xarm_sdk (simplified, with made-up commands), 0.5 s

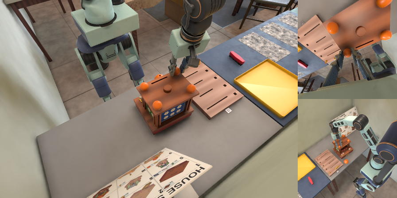R 476 109 189, -25 7 -97, -26 -97 0, 30. Base. Camera 804 -209 629, -50 29 -81, 54 84 -4
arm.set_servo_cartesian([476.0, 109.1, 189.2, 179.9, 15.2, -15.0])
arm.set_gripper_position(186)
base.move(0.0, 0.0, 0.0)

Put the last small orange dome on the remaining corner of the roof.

arm.set_servo_cartesian([475.1, 109.1, 172.5, 179.8, 15.1, -15.0])
arm.set_gripper_position(0)
